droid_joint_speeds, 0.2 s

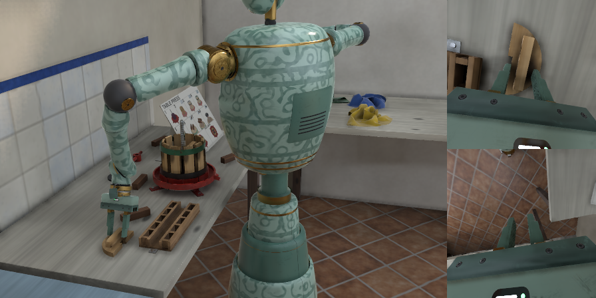R joints 121 85 -120 122 -123 105 -122, 342 -404 329, 0 -1 -100, 82 57 0, 23. L joints 9 86 -73 99 64 -55 0, 120 575 34, -22 30 -93, 82 58 -1, 40. Torso joints 450. Base. Camera -1166 1125 821, 74 -57 -35, -61 -79 -2

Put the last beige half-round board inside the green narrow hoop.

[0.00, 0.00, 0.00, 0.00, 0.00, 0.00, 0.00, 0.79, 0.00, 0.00, 0.00, 0.00, 0.01, -0.01, -0.01, 1.00, 0.000, 0.000, 0.000, 0.00]
